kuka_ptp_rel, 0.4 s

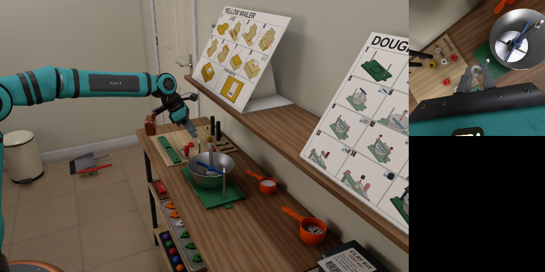R joints -21 11 92 -21 55 -134, 821 227 155, 47 -13 -88, -27 -96 0, 23. Base. Camera 557 -900 722, 23 86 -45, 96 -27 -2

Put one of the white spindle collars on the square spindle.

PTP_REL {A1 2.13, A2 -0.49, A3 -1.09, A4 -0.48, A5 2.22, A6 2.16}
GRIP(0.5)
